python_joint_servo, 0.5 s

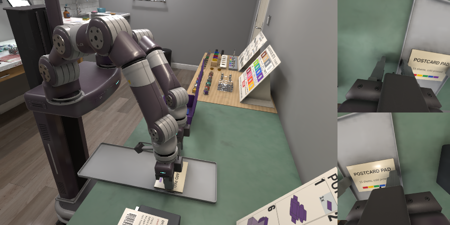R joints 23 46 17 85 11 27 -32, 497 -354 28, 11 5 -99, -1 -100 -5, 0. L joints -40 69 3 57 -2 45 41, 498 -178 21, 10 -6 -99, -1 -100 5, 46. Torso joints 687. Base. Camera 563 -820 574, -15 85 -51, 98 20 5
right.servo_j([0.401, 0.800, 0.299, 1.481, 0.187, 0.478, -0.554])
right.gripper.move(0.000)
left.servo_j([-0.706, 1.201, 0.047, 0.990, -0.030, 0.790, 0.714])
left.gripper.move(0.046)
torso.move(0.687)
base.move(0.000, 0.000, 0.000)

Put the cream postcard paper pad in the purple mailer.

right.servo_j([0.402, 0.821, 0.303, 1.468, 0.193, 0.467, -0.560])
left.servo_j([-0.705, 1.226, 0.046, 0.970, -0.030, 0.788, 0.713])
